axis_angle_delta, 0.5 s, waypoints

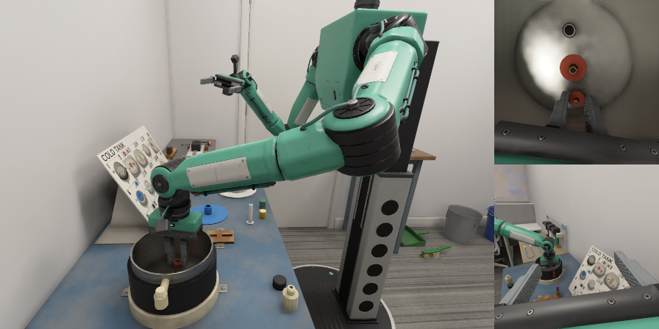R 535 -55 432, 44 89 -8, 88 -42 21, 110. L 594 420 52, 0 0 -100, 98 -21 0, 23. Base. Camera 466 941 471, -5 -95 -32, -100 4 4

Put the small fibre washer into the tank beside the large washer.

right position: 0.0 0.0 0.0
left position: 0.0 0.0 -0.4; gripper: 3.4
base: 0.0 0.0 0.0
